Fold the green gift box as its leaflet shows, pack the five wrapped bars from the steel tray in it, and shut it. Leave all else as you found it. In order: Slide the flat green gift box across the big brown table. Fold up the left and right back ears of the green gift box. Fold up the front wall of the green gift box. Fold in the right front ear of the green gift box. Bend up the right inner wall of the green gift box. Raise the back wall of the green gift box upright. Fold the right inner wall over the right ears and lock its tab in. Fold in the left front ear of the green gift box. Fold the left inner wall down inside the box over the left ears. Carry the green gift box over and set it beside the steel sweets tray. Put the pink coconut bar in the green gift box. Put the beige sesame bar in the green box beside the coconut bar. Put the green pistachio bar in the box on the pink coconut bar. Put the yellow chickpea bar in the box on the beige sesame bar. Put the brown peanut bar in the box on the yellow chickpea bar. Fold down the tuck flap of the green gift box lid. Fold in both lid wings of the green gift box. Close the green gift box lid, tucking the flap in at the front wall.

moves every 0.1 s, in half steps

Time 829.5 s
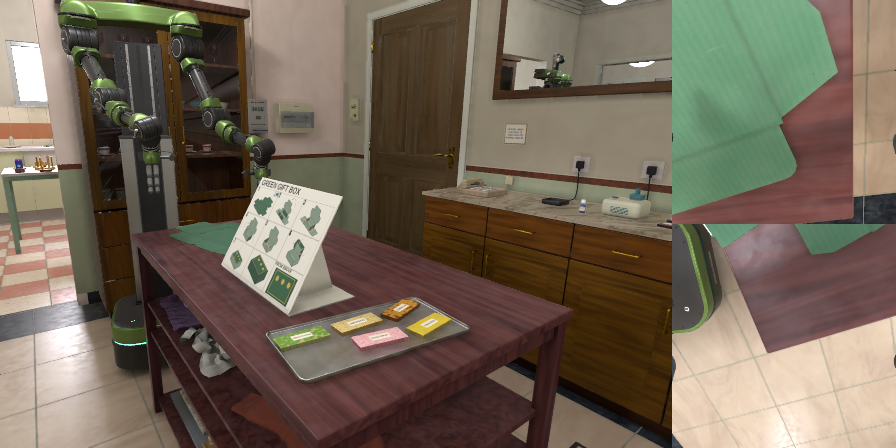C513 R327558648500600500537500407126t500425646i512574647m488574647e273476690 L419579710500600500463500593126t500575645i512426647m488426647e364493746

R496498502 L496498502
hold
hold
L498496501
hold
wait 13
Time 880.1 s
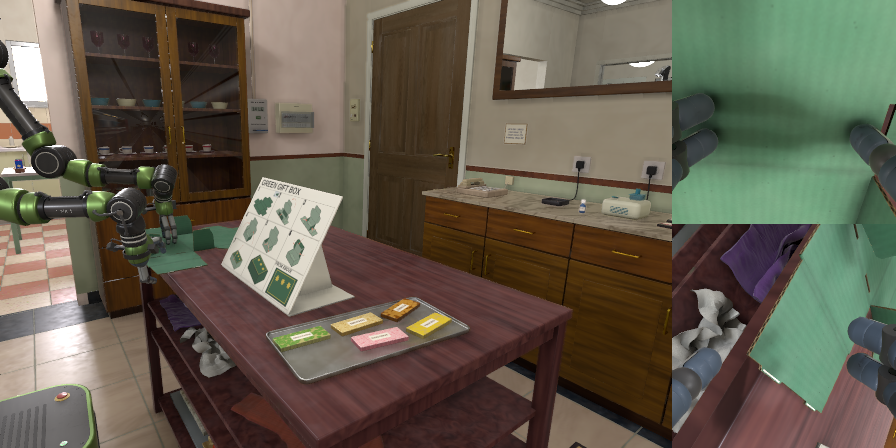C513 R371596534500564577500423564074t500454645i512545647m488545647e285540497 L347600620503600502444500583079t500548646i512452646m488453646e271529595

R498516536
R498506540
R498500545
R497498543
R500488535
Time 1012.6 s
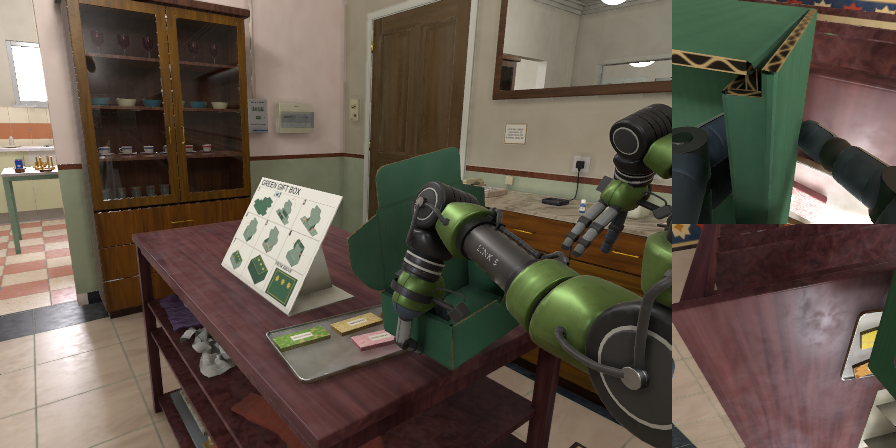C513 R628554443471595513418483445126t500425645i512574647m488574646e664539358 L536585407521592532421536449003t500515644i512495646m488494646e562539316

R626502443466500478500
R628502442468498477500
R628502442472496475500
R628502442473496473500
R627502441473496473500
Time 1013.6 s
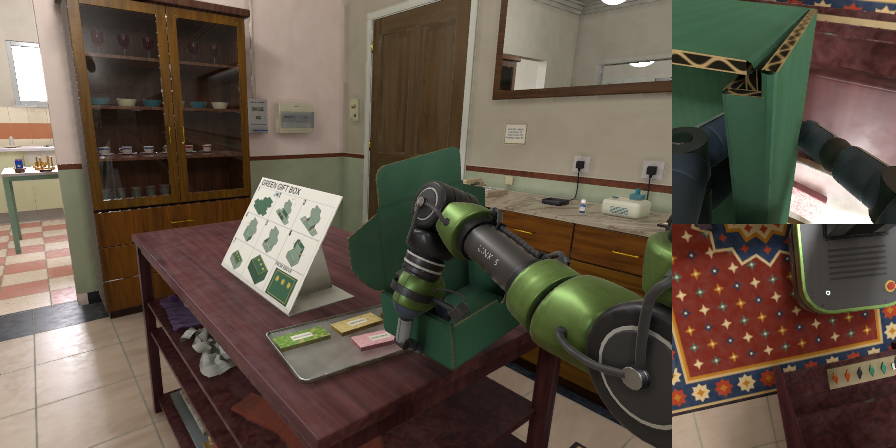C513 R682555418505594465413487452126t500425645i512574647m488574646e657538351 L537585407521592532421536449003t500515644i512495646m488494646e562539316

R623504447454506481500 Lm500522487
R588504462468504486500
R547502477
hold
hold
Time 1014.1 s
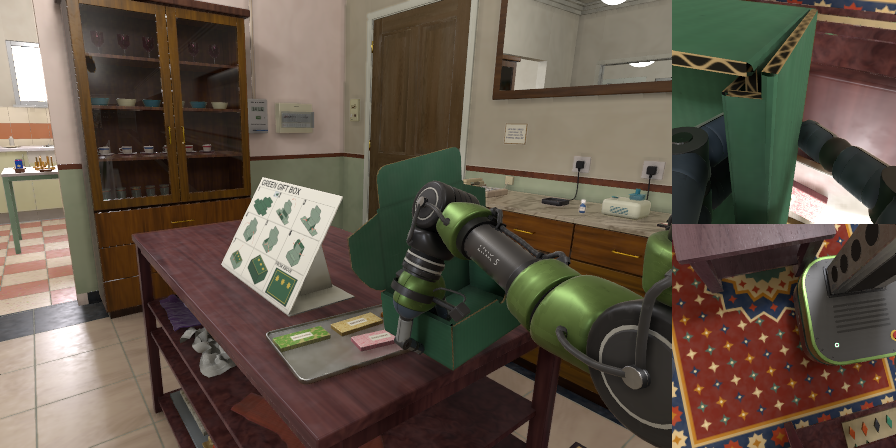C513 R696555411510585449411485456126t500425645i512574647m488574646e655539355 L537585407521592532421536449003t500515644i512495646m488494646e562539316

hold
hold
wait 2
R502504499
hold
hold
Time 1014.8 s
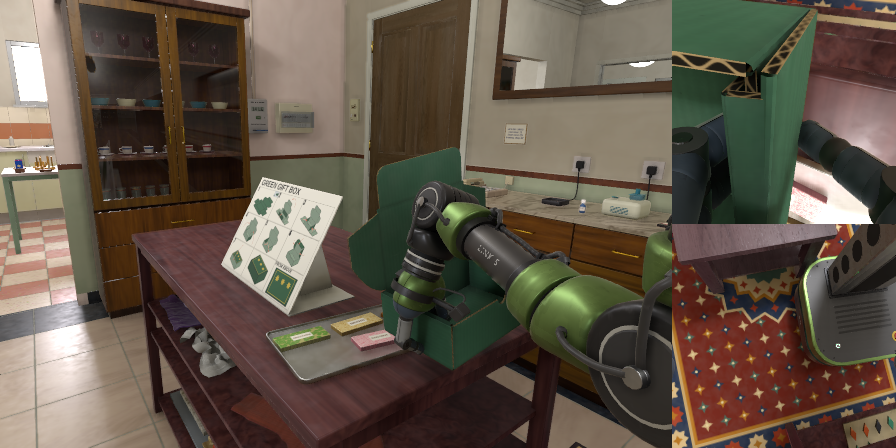C513 R696555411511585449411485456126t500425645i512574647m488574646e655539355 L537585407521592532421536449003t500515644i512495646m488494646e562539316

hold
R457500517516498506500t500504500i500496500m500495500
R415498535531494511500t500512500i500488500m500488500
R381498547542492517500t500512500i500488500m500488500
R373498549544494520500t500511500i500489500m500489500
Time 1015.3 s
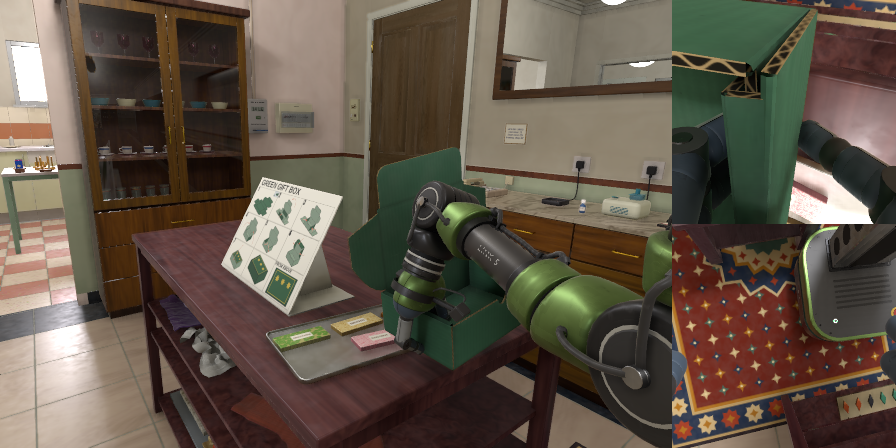C513 R685555417508592462413488452112t500434646i512564647m488563647e657538352 L537585407521592532421535449003t500515644i512495646m488494646e562539316

R372498551543496525500t500511500i500489500m500489500
R373498553540498526500t500511500i500489500m500489500
R373500555534500529500t500511500i500489500m500489500
R373500555531502530500t500511500i500489500m500489500
R373500555528504529500t500511500i500489500m500488500
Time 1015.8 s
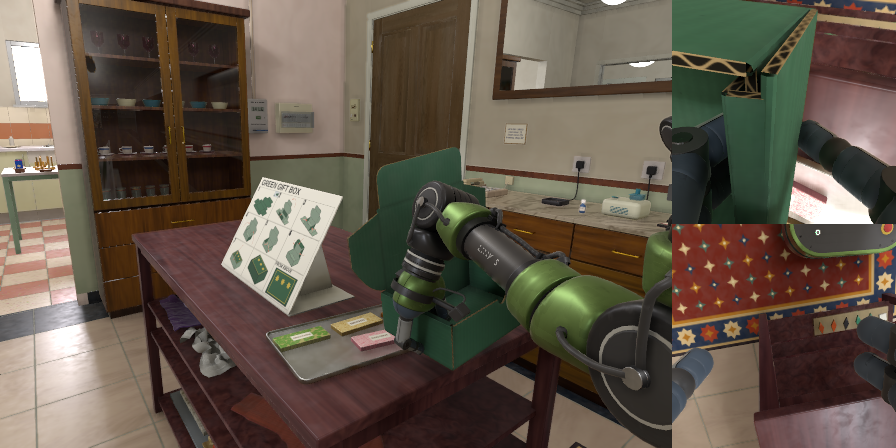C513 R658555430492599489416487447081t500450646i512549647m488548647e662538351 L537585407521592532421535449003t500515644i512495646m488494646e562539316

R373500553527506527500t500511500i500489500m500490500
R371500554529504527500i500495500m500495500
R373500553531502526500t500502500m500498500
R371500554535500526500t500506499i500495499m500495499
R378500551535500524500t500515497i500488498m500487498
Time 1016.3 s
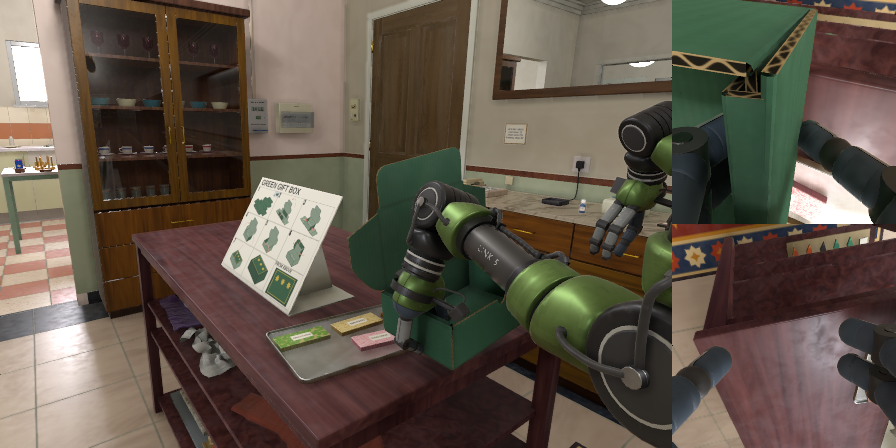C513 R630555442474596511418484445061t500461646i512539647m488539647e663539358 L537585407521592532421535449003t500515644i512495646m488494646e562539316

R415500535525500517500t500504500i500497500m500497500
R455500517t500496501i500502501m500503501
Rt500491501
Rm500504500
R501502497501500502500i500502500
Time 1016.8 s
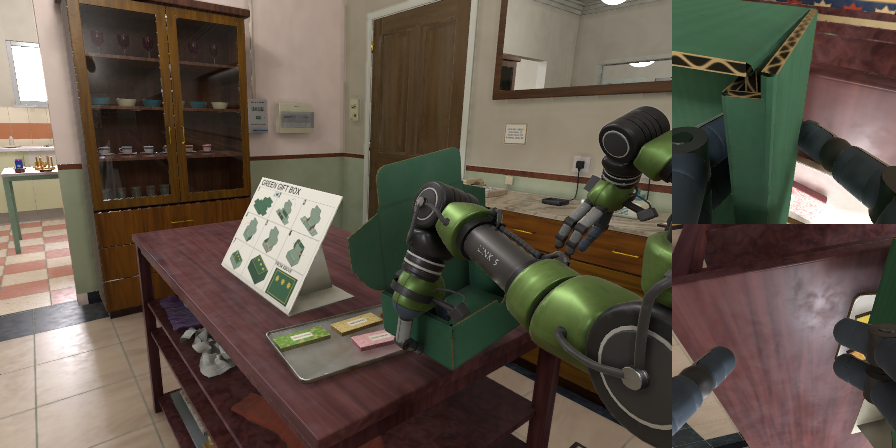C513 R619554447467592521419484444059t500461646i512537647m488537647e663539360 L537585407521592532421536449003t500515644i512495646m488494646e562539316

hold
B504500500
B514500501
B528499502
R496504506 B540499502
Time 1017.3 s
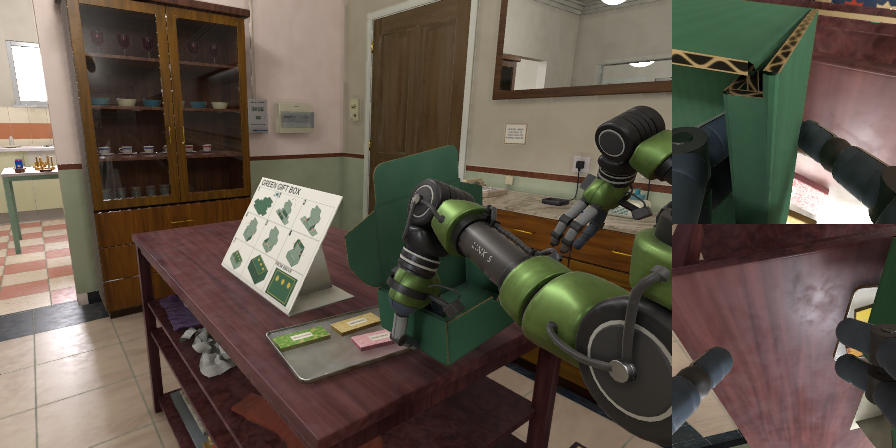C513 R617554451467592522419484443060t500461645i512538647m488538646e660539364 L534584411521592533421536449003t500515644i512495646m488494646e560539321

B548499502
B549500502
B543499502
B532499502
B517500501
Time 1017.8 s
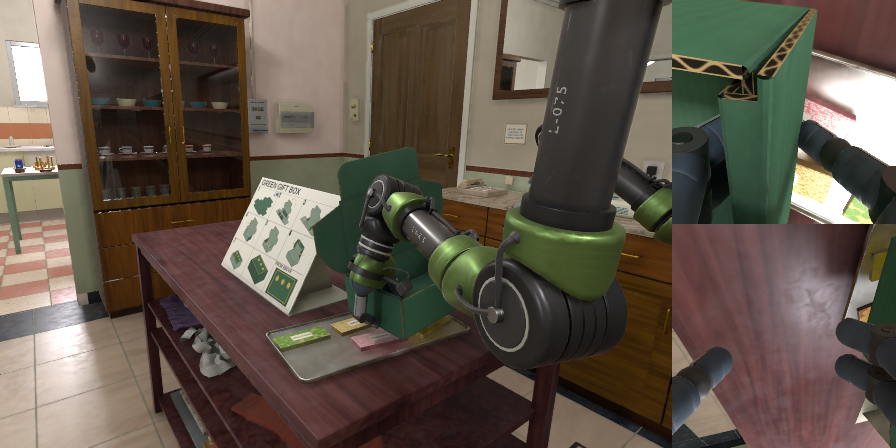C513 R603555474467592520420484443060t500461645i512538647m488538646e649539385 L520586432521592532422536448003t500515644i512495646m488494646e548539340

B504498500
B499492500
B500484501
B501475500
B502466500
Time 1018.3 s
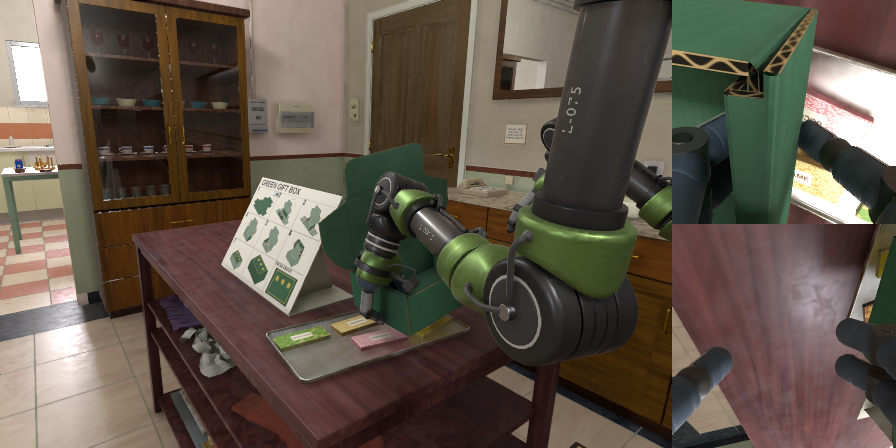C513 R607554475467592521420484443060t500461645i512538647m488538646e653539389 L525585434521592533422536449003t500515644i512495646m488494646e553539344

B503458500
B504451501
B503446501
B503441501
B503437500
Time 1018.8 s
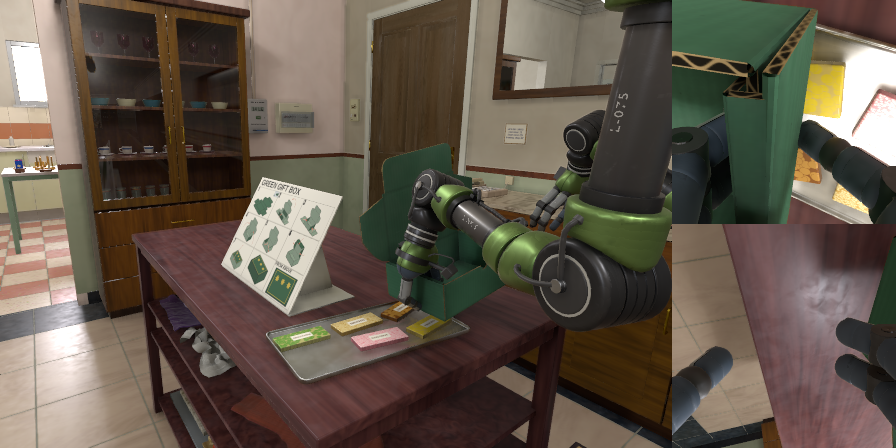C513 R629554492467592521420484443060t500461645i512538647m488538646e675539404 L547585450521592532422536448003t500515644i512495646m488494646e574539360

B504434500
B504432500
B504431501
B504431501
B504433501
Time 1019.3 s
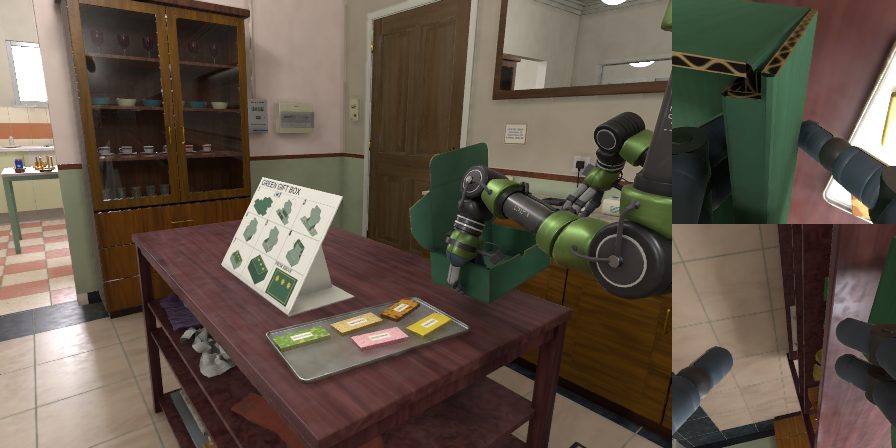C513 R656555511467592520420484442060t500461645i512538647m488538646e704539426 L574585470521592532422536448003t500515644i512495646m488494646e604539381

B503436500
B503440500
B503445500
B503451501
B503458501
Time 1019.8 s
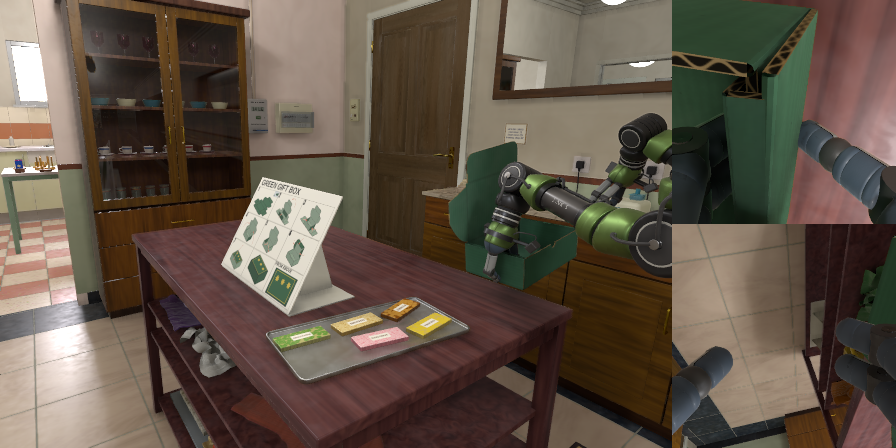C513 R685555531466592520420483442060t500461645i512538647m488538646e730539443 L603585489520592532422535448003t500515644i512495646m488494646e630539398

B502465500
B501473500
B501481500
B501490500
hold
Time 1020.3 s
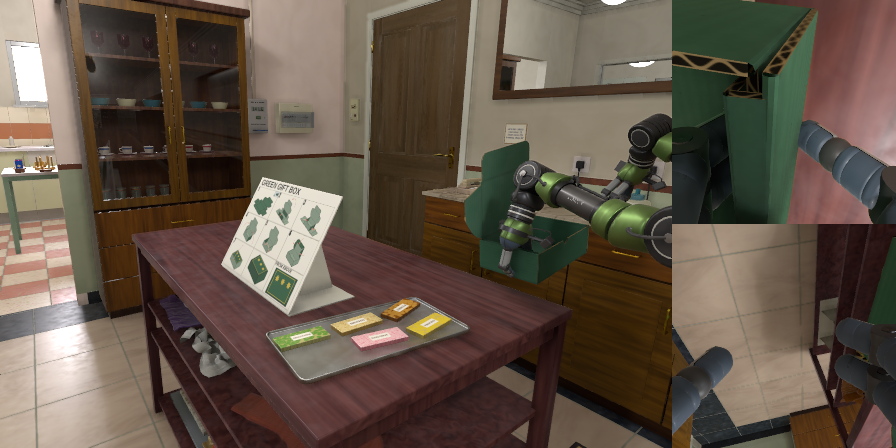C513 R695554539466592520420483442060t500461645i512538647m488538646e741539451 L613585497520592532422535448003t500515644i512495646m488494646e640539406

hold
hold
hold
hold
hold
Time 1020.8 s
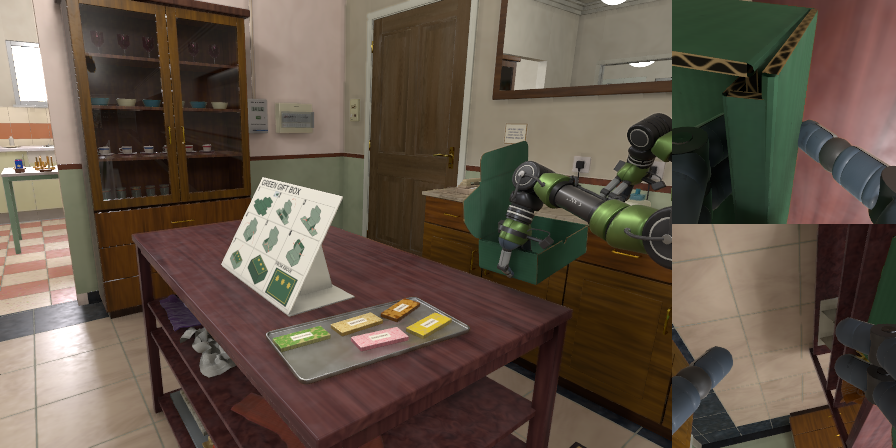C513 R694554538467592521420484442060t500461645i512538647m488538646e740539451 L613585497521592532422536448003t500515644i512495646m488494646e640539406

L467506488
L431514476502502499500
L402518466
L396520462500504500500
L396518462
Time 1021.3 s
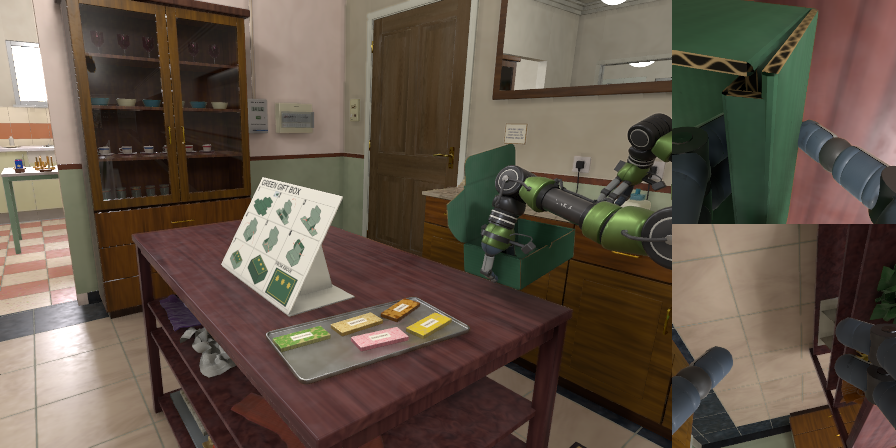C513 R695554538467592520420484442060t500461645i512538647m488538646e740539451 L599588493522592532422536449003t500515644i512495646m488494646e639539406

L399520463501504502500
L397518464501504502500
L399518463
L404520465498502505500
L417524470493502509500
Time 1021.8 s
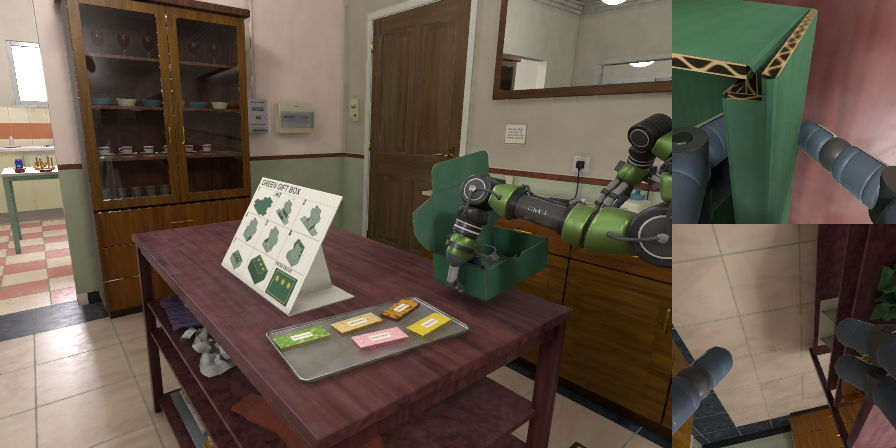C513 R695554538467592520420484442060t500461645i512538647m488538646e740539451 L577592485522592531420535451003t500515644i512495646m488494646e634539410

L444528481488502518500
L472530490483502527500
L495530498480500530500
L504530500480500530500
L504520500485500522500
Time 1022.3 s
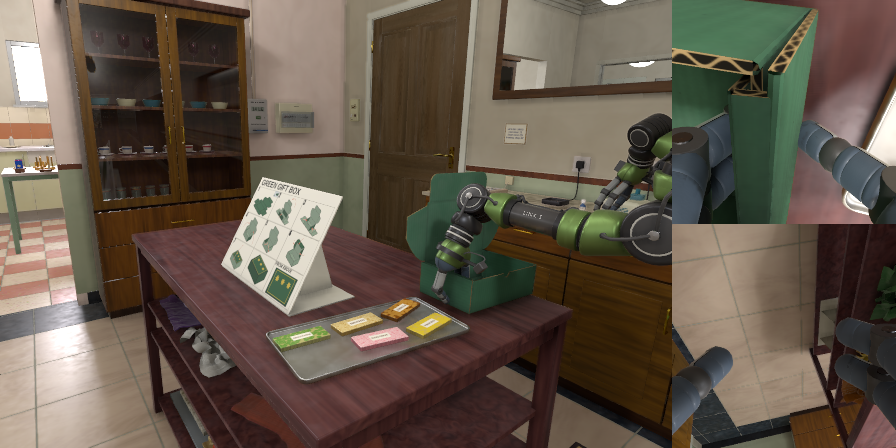C513 R695554538467592520420484442060t500461645i512538647m488538646e740539451 L569598483508597521416518449003t500515644i512495646m488494646e633538412

L502512499492500512500
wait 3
Lt500489496i500512493m500511494
Lt500501500i500501500m500501500
Lt500502500i500499500m500499500
Lt500503500i500497500m500497500
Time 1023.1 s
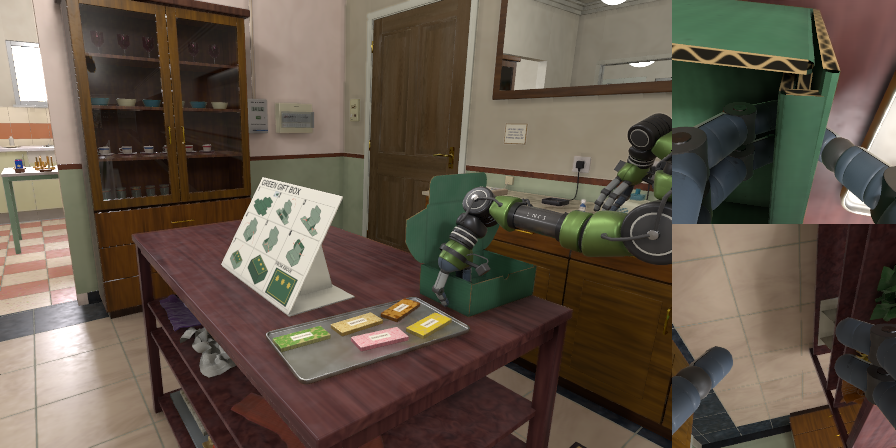C513 R695554538467592520420484442060t500461645i512538647m488538646e740539451 L569599483500599516415509449006t500517645i512494646m488494646e634538412

Lt500503500i500496500m500496500
Lt500508500i500487500m500487500
Lt500516500i500475500m500479500
Lt500516501i500469500m500478501
Lt500510501i500480501
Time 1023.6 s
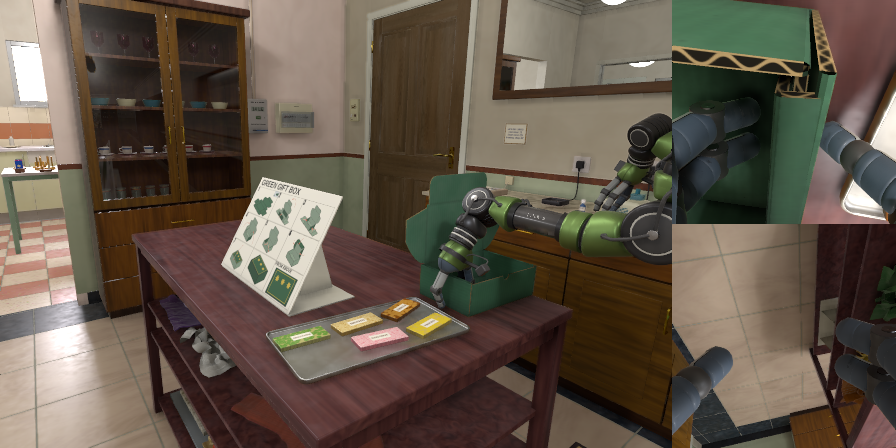C513 R695554538467592520420484442060t500461645i512538647m488538646e740539451 L569600483500599516415509449032t500528645i512478646m488479646e634538412

Lt500505501i500493501
Lt500503500i500501501
Lt500503500i500503500
Lt500503500m500499500
Lt500503500
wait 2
L500490500
